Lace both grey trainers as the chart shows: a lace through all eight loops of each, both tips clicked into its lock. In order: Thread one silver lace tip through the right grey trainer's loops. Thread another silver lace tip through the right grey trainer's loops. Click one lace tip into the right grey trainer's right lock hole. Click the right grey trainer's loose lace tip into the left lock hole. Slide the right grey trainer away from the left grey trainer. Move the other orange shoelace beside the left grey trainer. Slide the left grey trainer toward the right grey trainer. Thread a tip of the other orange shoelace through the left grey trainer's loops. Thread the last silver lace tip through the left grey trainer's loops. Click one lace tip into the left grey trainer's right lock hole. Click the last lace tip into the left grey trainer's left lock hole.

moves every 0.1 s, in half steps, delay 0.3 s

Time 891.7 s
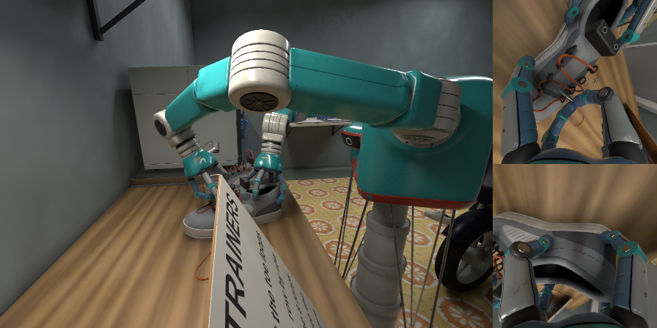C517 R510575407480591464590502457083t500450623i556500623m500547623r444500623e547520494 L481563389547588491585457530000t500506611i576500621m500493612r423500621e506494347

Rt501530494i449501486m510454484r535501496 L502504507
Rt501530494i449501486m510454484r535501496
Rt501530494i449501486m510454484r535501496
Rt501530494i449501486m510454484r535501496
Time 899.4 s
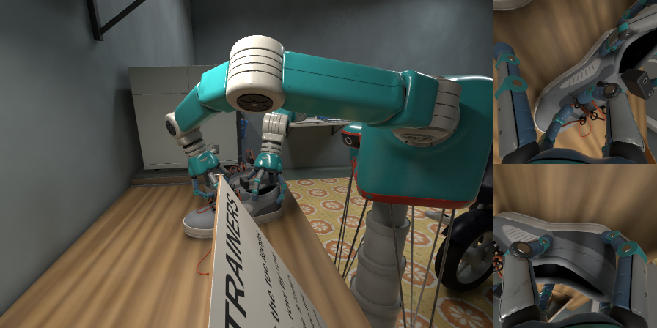C517 R510575407480591464590502456083t500450623i556500623m500547623r444500623e547520493 L478568402536593498585468542014t500514611i595500609m500486611r409500613e505494352

Rt501529494i449501486m510454484r535502496 Lr497500497
Rt501529494i450501487m510454484r535502496 Lr498500498
Rt501529494i451501487m510454484r535502496 Lm500500501
Rt501529494i450501487m510454484r535502496 L503500497
Rt501529494i450501487m510454484r535502496 Lt500498500i501500499m500502501r496500496
Rt501529494i451501487m510454484r535502496 L505500498t500495500m500505500
Rt501529494i451501487m510454484r535502496
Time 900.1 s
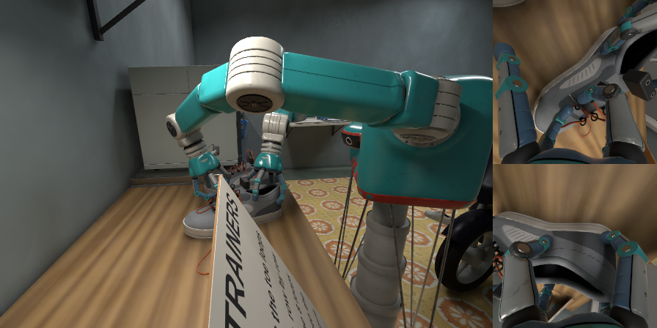C517 R510575407480591464590502457083t500450623i556500623m500547623r444500623e547520493 L479568402536593497585468542013t500513611i595500609m500487611r408500613e505494352

Rt501529494i451501487m510454484r535502496 Lt500495500m500505500
Rt501529494i450501487m510454484r535502496 Lt500495500m500505500
Rt501529494i450501487m510454484r535502496 Lt500499500m500505500
Rt501529494i451501487m510454484r535502496 Lt500498499m500503498
Rt501529494i451501487m510454484r535502496 Lt500495497i500500499m500507495r497500497
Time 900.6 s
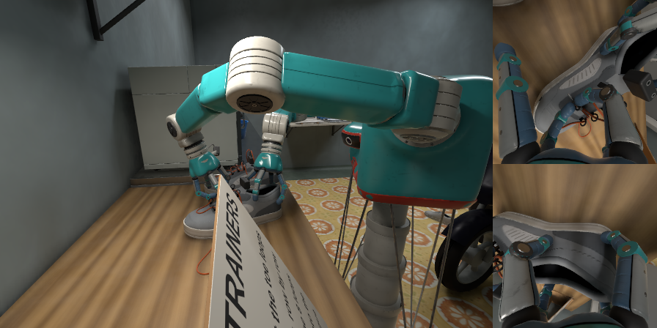C517 R510575407480591464590502457083t500450623i556500623m500547623r444500623e547520493 L479569402536593497585468542004t500508611i595500610m500491611r408500612e505494352

Rt501529494i451501487m510454484r535502496 Li499500500r498500498
Rt501529494i450501487m510454484r535502496
Rt501529494i450501487m510454484r535502496 Lt500495496i501500499m500507495r498500498
Rt501529494i451501487m510454484r535502496 Li501500499m500508494r498500498
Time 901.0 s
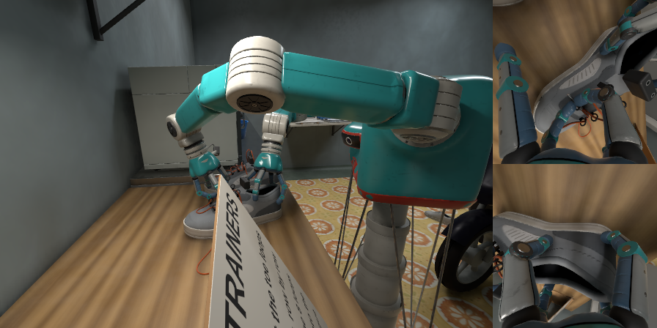C517 R510575407480591464590502457083t500450623i556500623m500547623r444500623e547520493 L479568402536593497585468542000t500507612i594500611m500493612r408500612e505494352

Rt501529494i451501487m510454484r535502496
Rt501529494i450501487m510454484r535502496 Lt500493495m500510493r498500498
Rt501529494i450501487m510454484r535502496 L501500503
Rt501529494i451501487m510454484r535502496 L500500506t500492494i502500499m500511491r498500498
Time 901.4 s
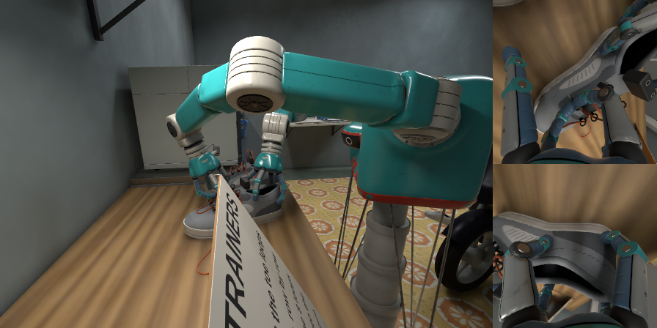C517 R510575407480591464590502457083t500450623i556500623m500547623r444500623e547520493 L479568402536593497585468542000t500506611i590500614m500493612r410500614e505494352

Rt501529494i450501486m510454484r535502496
Rt501529494i449501486m510454484r535502496 L501500504t500493495i501500499m500511492
Rt501529494i450501486m510454484r535502496 Lt500497498m500505497r498500499
Rt501529494i450501486m510454484r535502496 Lt500501500i499500501m500499500r499500499
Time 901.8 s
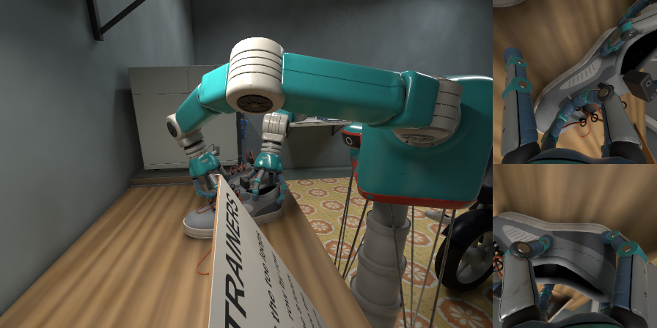C517 R510575407480591464590502457083t500450623i556500623m500547623r444500623e547520494 L479569402536593497585468542000t500506611i590500614m500493611r412500616e505495353

Rt501529494i450501487m510454484r535502496 Lt500502500i498500502m500498500
Rt501529494i451501487m510454484r535502496 Lt500504500i498500501m500497500
Rt501529494i451501487m510454484r535502496 Lt500505500i499500500m500496500r502500501
Rt501529494i450501486m510454484r535502496 Lt500505500i504500497m500495500r498500499
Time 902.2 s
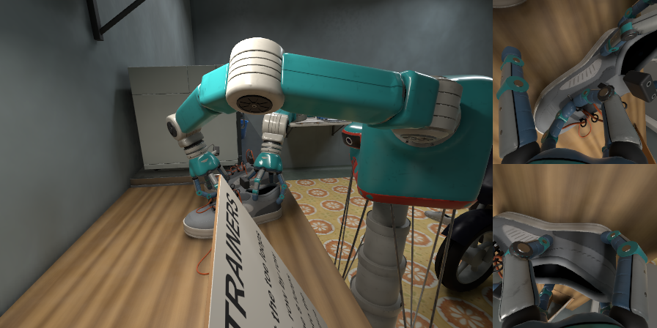C517 R510575407480591463590502457083t500450623i556500623m500547623r444500623e547520494 L479569402536593497585468542002t500507611i590500614m500492611r412500615e505495353

Rt501529494i450501486m510454484r535502496 Li506500496r494500496
Rt501529494i450501487m510454484r535502496 Li506500496m500498500r493500494
Rt501529494i450502487m510454484r535502496 Li503500497r495500495
Rt501529494i450502487m510454484r535502496 Li502500498
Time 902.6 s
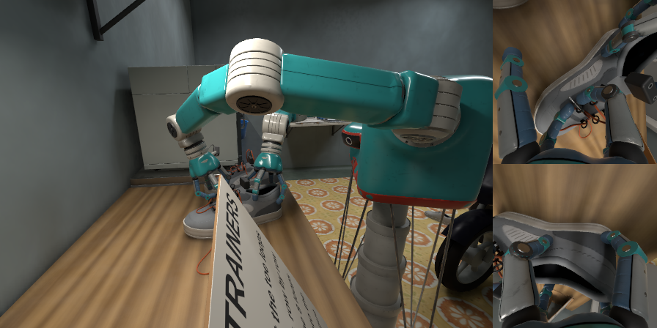C517 R510575407480591464590502457083t500450623i556500623m500547623r444500623e547520494 L479569402536593497585468542012t500513611i592500612m500488611r410500614e505495353

Rt501529494i450502487m510454484r535502496 L501496496i502500498
Rt501529494i450502487m510454484r535502496 L503496492t500497500m500503500r496500496
Rt501529494i450502486m510454484r535502496 L505496493t500495500i501500499m500505500
Rt501529494i451502487m510454484r535502496 Lt500495500m500505500
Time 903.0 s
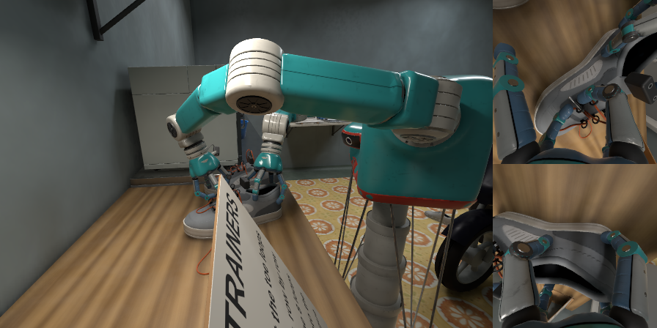C517 R510575407480591464590502457083t500450623i556500623m500547623r444500623e547520494 L479569402536593497585468542013t500513611i595500609m500487611r408500612e505495353

Rt501529494i451502487m510454484r535502496 Lt500495500m500506500
Rt501529494i451502487m510454484r535502496 Lt500495500m500506500
Rt501529494i450502487m510454484r535502496 Lt500498500m500506500
Rt501529494i450502487m510454484r535502496 Lt500496497i499500501m500507495r496500497
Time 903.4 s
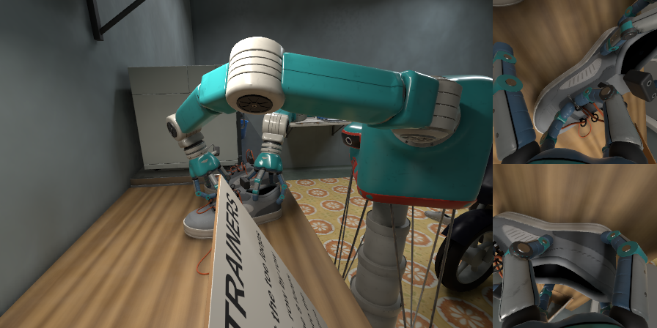C517 R510575407480591464590502457083t500450623i556500623m500547623r444500623e547520493 L479569402536593497585468542003t500508611i596500609m500491612r408500612e505495352

Rt501529494i451502487m510454484r535502496 Lt500495496i497500502m500508494r497500498
Rt501529494i451502487m510454484r535502496 Li497500503r499500499
Rt501529494i450502487m510454484r535502496 Lt500495497i497500503
Rt501529494i450502487m510454484r535502496
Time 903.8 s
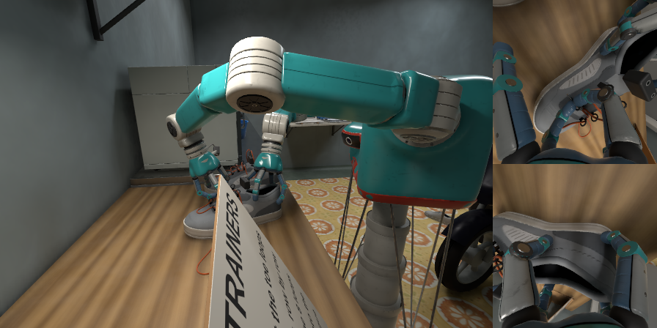C517 R510575407480591464590502457083t500450623i556500623m500547623r444500623e547520493 L479568402536593497585468542000t500506612i596500609m500493612r407500611e505494352

Rt501529494i451502487m510454484r535502496
Rt501529494i451502487m510454484r535502496 Li500500499
Rt501529494i451502487m510454484r535502496
Rt501529494i450502487m510454484r535502496 L499500504i500500499
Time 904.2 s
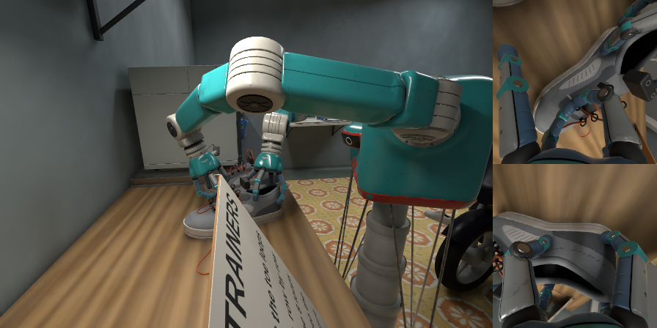C517 R510575407480591464590502457083t500450623i556500623m500547623r444500623e547520493 L479569402536593497585468542000t500506612i593500612m500493612r408500613e505495352

Rt501529494i450502487m510454484r535502496 L496500511i499500501
Rt501529494i450502486m510454484r535502496 L494498517
Rt501529494i449502485m510454484r535502496 L493494519502500501500
Rt501529494i451502487m510454484r535502496 L491484524505500504500t500494496i498500502m500509494r499500499
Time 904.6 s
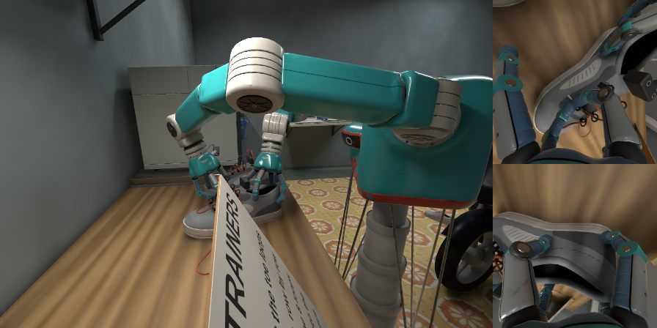C517 R510575407480591464590502457083t500450623i556500623m500547623r444500623e547520493 L479569402536593497585468542000t500506612i592500611m500493612r409500613e505495353

Rt501529494i451502487m510454484r535502496 L487472531507500509500t500494495i497500502m500510493
Rt501529494i450502486m510454484r535502496 L482460543512500519500t500493495i496500503m500511492r501500500
Rt501529494i450502486m510454484r535502496 L481452553517500530500t500493494i496500503m500512491r501500501
Rt501529494i450502486m510454484r535502496 L480446555524500540500t500493494i495500503r501500501
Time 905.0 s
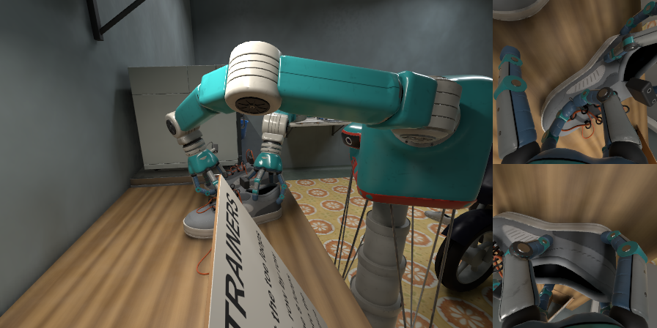C517 R510575407480591464590502457083t500450623i556500623m500547623r444500623e547520494 L476566408534594500586469541000t500506612i590500614m500493612r410500614e505495356

Rt501529494i451502487m510454484r535502496 L480438555530498547500t500492494m500512491r501500500e518446473
Rt501529494i450502487m510454484r535502496 L484426550529494549500t500491493i496500503m500513490r501500501
Rt501529494i450502487m510454484r535502496 L487416542526492546500i495500503m500513489r502500501
Rt501529494i450502486m510454484r535502496 L489408536527490544500t500491492m500514488r505500503
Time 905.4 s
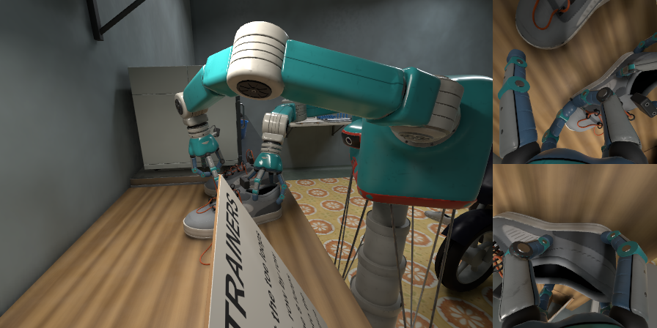C517 R510575407480591464590502457083t500450623i556500623m500547623r444500623e547520494 L471556419507599516592487538000t500505612i584500617m500494612r412500616e507486353

Rt501529494i450502486m510454484r535502496 L490404535527488544500i498500501r504500502
Rt501529494i450502487m510454484r535502496 L490406533525486543500i498500501r505500503
Rt501529494i451502487m510454484r535502496 L491410531524488540500i498500501r505500503e531450492
Rt501529494i450502486m510454484r535502496 L494430523519492530500e525462496
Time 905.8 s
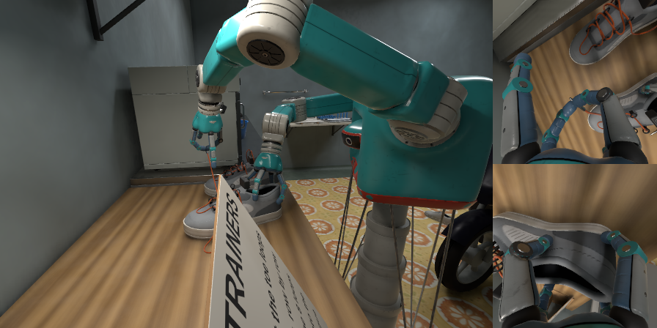C517 R510575407480591464590502457083t500450623i556500623m500547623r444500623e547520494 L468539427477592532590507543000t500505612i580500620m500494612r416500618e512477348

Rt501529494i450502486m510454484r535502496 L496452516514494520500
Rt501529494i450502486m510454484r535502496 L497476508507496511500
Rt501529494i451502487m510454484r535502496
Rt501529494i450502487m510454484r535502496
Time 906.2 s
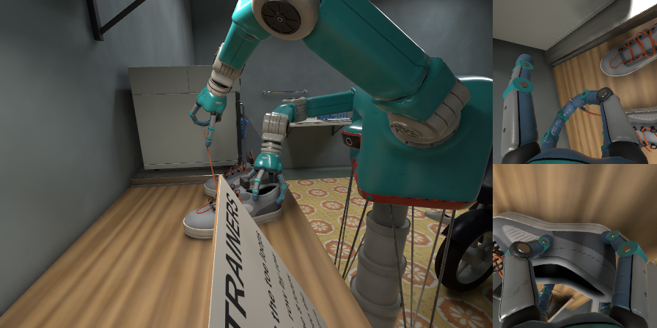C517 R510575407480591464590502457083t500450623i556500623m500547623r444500623e547520494 L465523434452577542582522552000t500505612i578500621m500494612r421500621e518467346

Rt501529494i450502486m510454484r535502496 Li498500501
Rt501529494i450502486m510454484r535502496
Rt501529494i450502487m510454484r535502496
Rt501529494i451502487m510454484r535502496
Rt501529494i450502486m510454484r535502496 L503498499
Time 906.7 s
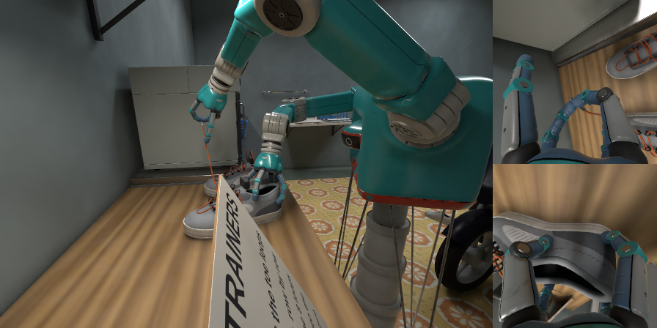C517 R510575407480591464590502457083t500450623i556500623m500547623r444500623e547520494 L465521434449575543581524554000t500505612i577500621m500494612r421500621e519465346

Rt501529494i450502486m510454484r535502496
Rt501529494i450502486m510454484r535502496
Rt501529494i451502487m510454484r535502496 L501498498
Rt501529494i451502487m510454484r535502496
Rt501529494i450502486m510454484r535502496 L499500497
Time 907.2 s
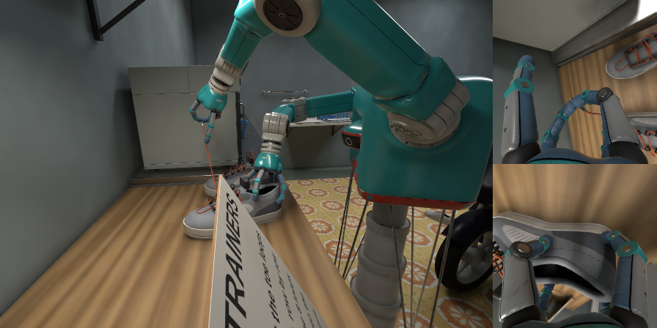C517 R510575407480591464590502457083t500450623i556500623m500547623r444500623e547520494 L465521434449575543581524554000t500505612i577500622m500494612r422500621e519465346

Rt501529494i450502486m510454484r535502496 L496508492497500497500
Rt501529494i450502486m510454484r535502496 L490520481495500492500
Rt501529494i451502487m510454484r535502496 L481534470490500488500
Rt501529494i450502486m510454484r535502496 L472546460486500484500
Rt501529494i451502487m510454484r535502496 L467554456483500481500
Rt501529494i450502486m510454484r535502496 L466558454483500481500
